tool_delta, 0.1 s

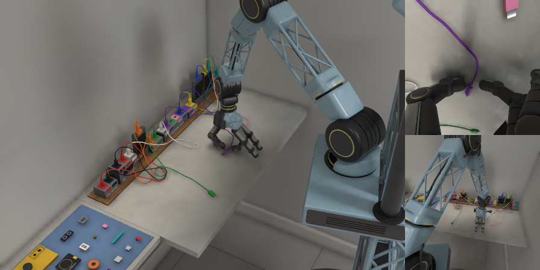R 80 1459 1796, 1 99 -16, 93 -6 -35, 25, tips 0 -25 158, 30 122 159, 0 23 160, -30 122 159. Base. Camera 2290, -1 61 79, 100 2 0

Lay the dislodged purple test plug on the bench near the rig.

R500500500500500500501t500499500i500503498m500500500r500502498 B500500500
